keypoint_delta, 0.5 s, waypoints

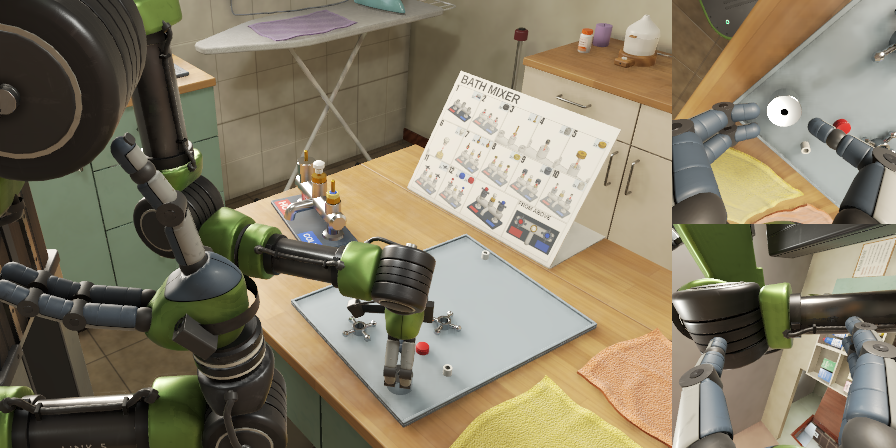R -192 262 420, -72 -69 -5, -69 72 -5, 126, tips 0 -75 146, 12 74 147, -12 74 147. L 101 759 792, 0 100 0, 19 0 98, 47, tips 0 33 129, 12 -31 131, -12 -31 131. Base. Camera 1666, 0 53 85, 100 0 0

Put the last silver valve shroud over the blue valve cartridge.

Ri500500500m500500500 L500530501501500503499499495t500500500i500499500m500499500 B500500500
